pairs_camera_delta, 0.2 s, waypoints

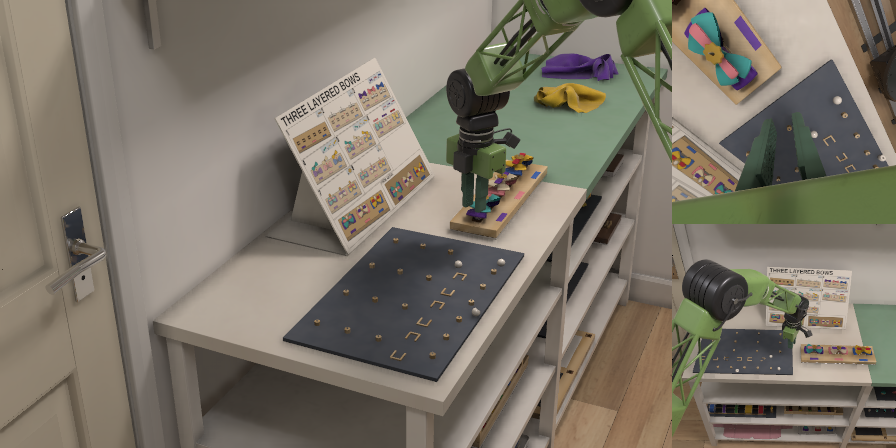R 267 -29 1871, 4 89 45, 64 33 -69, 22. Base. Camera 910, -3 -89 -45

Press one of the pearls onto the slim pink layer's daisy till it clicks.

position x=-20 y=+28 z=-37 rotation rx=-0.4 ry=+0.0 rz=+0.0 | base forward=+0 left=+0 turn_left=+0.0
